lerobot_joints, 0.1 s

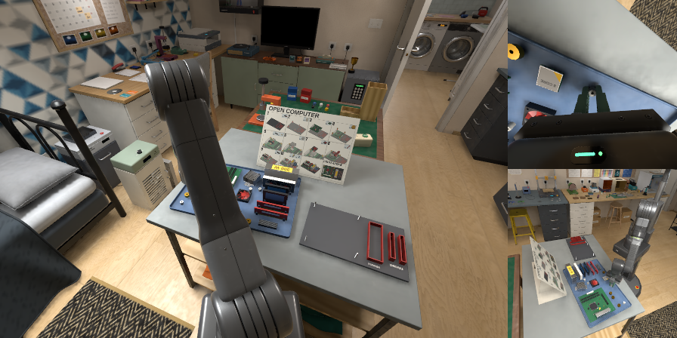R joints -24 53 95 0 32 12, 508 132 20, 0 0 -100, -21 98 0, 12. Torso joints 474. Base. Camera -84 -1 744, 76 -2 -65, -3 -100 0
{"j1.pos": -24.3, "j2.pos": 52.6, "j3.pos": 95.1, "j4.pos": 0.1, "j5.pos": 32.1, "j6.pos": 12.3, "grip.pos": 11, "t1.pos": 473.9, "forward.pos": 0.0, "left.pos": 0.0, "turn_left.pos": 0.0}

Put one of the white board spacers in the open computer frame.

{"j1.pos": -24.4, "j2.pos": 51.2, "j3.pos": 95.1, "j4.pos": 0.1, "j5.pos": 33.5, "j6.pos": 12.3, "grip.pos": 0, "t1.pos": 474.0, "forward.pos": 0.2, "left.pos": 0.2, "turn_left.pos": 0.0}
